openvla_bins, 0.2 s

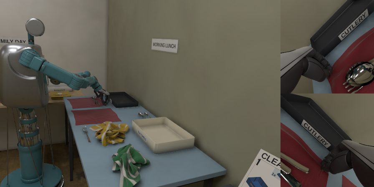R -297 83 1819, -6 97 24, 92 -4 38, 0, tips 15 40 125, 21 49 125, 5 49 125. L -394 25 2034, -5 97 24, -92 5 -38, 0, tips 15 -48 121, 20 -55 124, 4 -49 122. Base. Camera 551, 5 -97 -24

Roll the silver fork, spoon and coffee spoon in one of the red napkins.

127 126 127 128 128 128 0 128 128 128 128 128 128 128 128 128 128 126 127 128 128 128 0 128 127 128 128 128 128 128 128 128 128 128 128
